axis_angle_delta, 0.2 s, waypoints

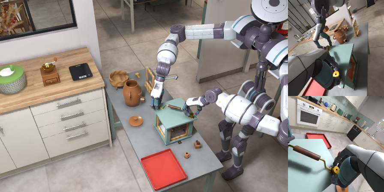R 735 -82 225, -2 0 -100, 79 61 -1, 34, tips 21 31 153, 33 85 154, 9 86 154. L 562 91 228, -1 0 -100, -69 72 1, 18, tips 21 -39 152, 34 -77 154, 9 -77 154. Base. Camera 1319 1166 1514, -27 -70 -66, -93 37 -1

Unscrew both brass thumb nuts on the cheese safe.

right position: 0.1 0.0 0.1; rotation: -0.01 -0.04 -1.00 18.5; gripper: 3.0; thumb: 0.0 0.3 0.0; index: 0.0 -0.3 0.0; middle: 0.0 -0.4 0.0
left position: 0.1 0.1 0.0; rotation: 0.01 -0.02 1.00 18.5; gripper: 0.3; thumb: 0.2 -2.1 -0.7; index: -0.2 1.0 -0.3; middle: -0.1 1.0 -0.4
base: 0.0 0.0 0.0
